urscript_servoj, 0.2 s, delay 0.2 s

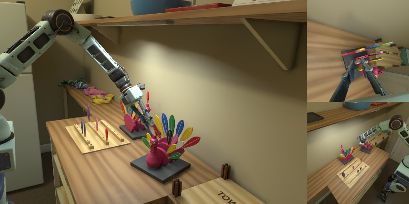R joints -20 44 -1 90 -53 47 36, 653 38 1023, 37 -51 -78, 24 -76 61, 23. Torso joints 449. Base. Camera 138 -910 1436, 47 84 -27, 87 -48 3
servoj([-0.3494, 0.7668, -0.0217, 1.5705, -0.9250, 0.8271, 0.6231])
rq_move(213)
set_torso([0.449])
set_base([0.000, 0.000, 0.0000])

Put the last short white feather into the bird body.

servoj([-0.3465, 0.7667, -0.0236, 1.5738, -0.9291, 0.8190, 0.6222])
rq_move(255)
